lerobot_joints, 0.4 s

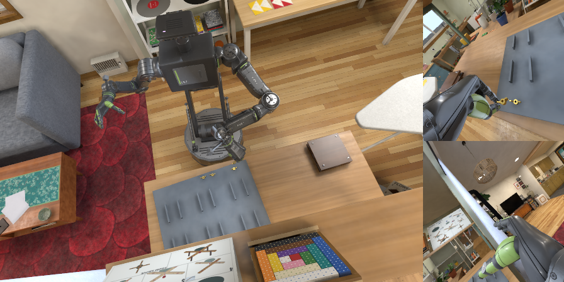R joints -24 26 72 142 86 -49 57, 316 -402 1209, 79 61 -7, 60 -73 32, 96, tips 15 -12 123, 21 106 124, 4 106 125, -13 107 122, -28 104 102. L joints 71 33 -78 103 39 -108 107, 517 177 939, 1 0 -100, -68 -73 -1, 0, tips 15 -39 124, 17 -52 125, 6 -45 63, -10 -43 56, -22 -42 51. Torso joints 444. Base. Camera 970 178 2226, -41 -9 -91, 8 99 -14
{"right_j1.pos": -23.9, "right_j2.pos": 26.2, "right_j3.pos": 72.0, "right_j4.pos": 142.4, "right_j5.pos": 86.2, "right_j6.pos": -48.9, "right_j7.pos": 56.8, "right_grip.pos": 100, "right_thumb_x.pos": 14.9, "right_thumb_y.pos": -12.0, "right_thumb_z.pos": 123.1, "right_index_x.pos": 21.1, "right_index_y.pos": 105.6, "right_index_z.pos": 124.2, "right_middle_x.pos": 3.9, "right_middle_y.pos": 106.3, "right_middle_z.pos": 125.3, "right_ring_x.pos": -12.6, "right_ring_y.pos": 106.7, "right_ring_z.pos": 121.6, "right_little_x.pos": -28.2, "right_little_y.pos": 104.4, "right_little_z.pos": 102.2, "left_j1.pos": 70.9, "left_j2.pos": 33.0, "left_j3.pos": -78.2, "left_j4.pos": 102.6, "left_j5.pos": 39.2, "left_j6.pos": -108.0, "left_j7.pos": 107.5, "left_grip.pos": 0, "left_thumb_x.pos": 15.5, "left_thumb_y.pos": -38.9, "left_thumb_z.pos": 124.1, "left_index_x.pos": 17.5, "left_index_y.pos": -51.8, "left_index_z.pos": 125.5, "left_middle_x.pos": 6.5, "left_middle_y.pos": -44.6, "left_middle_z.pos": 62.8, "left_ring_x.pos": -10.0, "left_ring_y.pos": -42.9, "left_ring_z.pos": 55.9, "left_little_x.pos": -21.7, "left_little_y.pos": -41.7, "left_little_z.pos": 51.2, "t1.pos": 444.5, "forward.pos": 0.0, "left.pos": 0.0, "turn_left.pos": 0.0}

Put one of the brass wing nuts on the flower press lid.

{"right_j1.pos": -23.9, "right_j2.pos": 26.3, "right_j3.pos": 71.9, "right_j4.pos": 143.3, "right_j5.pos": 85.3, "right_j6.pos": -48.8, "right_j7.pos": 57.9, "right_grip.pos": 100, "right_thumb_x.pos": 14.9, "right_thumb_y.pos": -12.0, "right_thumb_z.pos": 123.1, "right_index_x.pos": 21.1, "right_index_y.pos": 105.6, "right_index_z.pos": 124.3, "right_middle_x.pos": 3.9, "right_middle_y.pos": 106.3, "right_middle_z.pos": 125.3, "right_ring_x.pos": -12.6, "right_ring_y.pos": 106.7, "right_ring_z.pos": 121.6, "right_little_x.pos": -28.2, "right_little_y.pos": 104.3, "right_little_z.pos": 102.2, "left_j1.pos": 70.7, "left_j2.pos": 33.7, "left_j3.pos": -78.1, "left_j4.pos": 102.8, "left_j5.pos": 39.2, "left_j6.pos": -107.4, "left_j7.pos": 107.2, "left_grip.pos": 0, "left_thumb_x.pos": 18.3, "left_thumb_y.pos": -49.9, "left_thumb_z.pos": 120.1, "left_index_x.pos": 18.5, "left_index_y.pos": -40.6, "left_index_z.pos": 120.6, "left_middle_x.pos": 6.5, "left_middle_y.pos": -45.4, "left_middle_z.pos": 62.8, "left_ring_x.pos": -10.1, "left_ring_y.pos": -43.2, "left_ring_z.pos": 55.8, "left_little_x.pos": -21.0, "left_little_y.pos": -40.8, "left_little_z.pos": 51.9, "t1.pos": 444.5, "forward.pos": 10.9, "left.pos": 53.0, "turn_left.pos": 3.0}
